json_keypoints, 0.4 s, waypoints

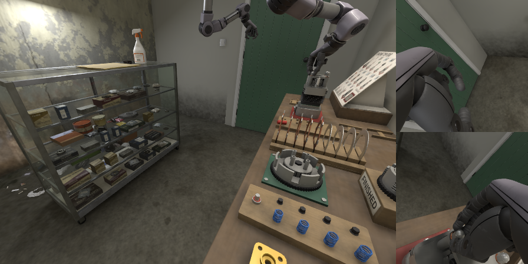R 353 -362 1031, 0 0 -100, 20 98 0, 10, tips 15 34 125, 22 59 126, 5 57 125, -11 40 66, -27 38 59. L 430 315 1196, 0 0 -100, -100 0 0, 13, tips 15 -27 109, 23 -66 110, 5 -43 74, -11 -40 66, -27 -37 59. Base. Camera -475 -995 1143, 30 84 -46, 94 -33 1
{"right": {"points": [353.2, -362.7, 1151.4, 350.1, -376.8, 1031.3, 356.2, -347.5, 1031.5], "thumb": [15.2, 33.5, 124.6], "index": [21.5, 59.4, 125.5], "middle": [5.0, 57.4, 125.2], "ring": [-11.3, 40.3, 66.0], "little": [-27.1, 37.9, 59.1]}, "left": {"points": [430.8, 315.5, 1316.4, 414.0, 315.3, 1196.4, 447.0, 315.4, 1196.3], "thumb": [15.3, -26.8, 108.6], "index": [22.7, -66.4, 109.7], "middle": [5.0, -43.1, 73.8], "ring": [-11.3, -40.0, 65.7], "little": [-27.0, -37.5, 59.3]}, "base": [0.0, 0.0, 0.000]}

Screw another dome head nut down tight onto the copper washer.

{"right": {"points": [353.8, -363.7, 1150.7, 351.4, -372.9, 1030.7, 355.5, -353.3, 1030.8], "thumb": [17.2, 53.5, 117.4], "index": [20.6, 49.0, 121.9], "middle": [5.0, 48.3, 120.5], "ring": [-11.3, 40.3, 63.0], "little": [-27.1, 37.9, 57.1]}, "left": {"points": [431.0, 314.6, 1316.4, 413.9, 315.2, 1196.5, 447.1, 315.4, 1196.3], "thumb": [15.5, -27.2, 108.1], "index": [22.9, -66.4, 109.7], "middle": [5.0, -43.3, 73.6], "ring": [-11.5, -40.1, 65.4], "little": [-27.1, -37.8, 58.9]}, "base": [-0.1, -0.4, 0.000]}
